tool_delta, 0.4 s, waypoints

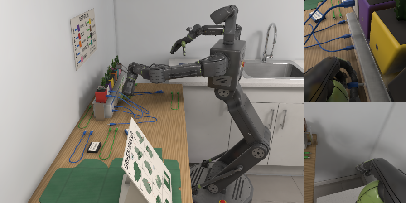R 189 565 2127, -27 90 -33, -78 0 63, 96, tips 15 -12 123, 21 106 124, 4 106 125, -13 107 122, -28 104 102. L -207 741 1665, -45 88 16, -5 -21 98, 0, tips 14 -36 105, 22 -57 108, 7 -45 62, -10 -43 56, -22 -42 51. Base. Camera 764, 0 41 91, 100 1 0

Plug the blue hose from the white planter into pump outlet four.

R501501501500500500500t500500500i500500500 L492500497499499500500t504494497i498509495m500500500r500501501l500500500 B500500500
